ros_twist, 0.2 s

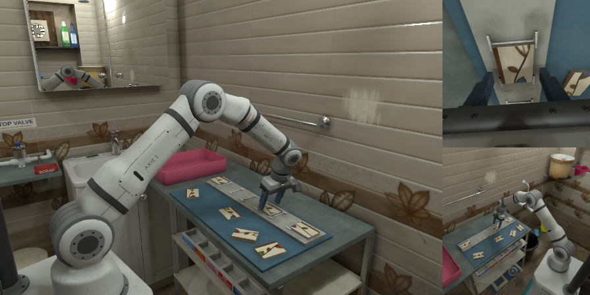R 692 -35 55, 6 33 -94, -98 18 0, 68. Camera -126 -623 560, 67 69 -28, 71 -70 -1

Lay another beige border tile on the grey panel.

twist: {linear: {x: -0.065, y: -0.006, z: 0.059}, angular: {x: -0.32, y: 0.04, z: 0.30}}
gripper: {position: 0.068}
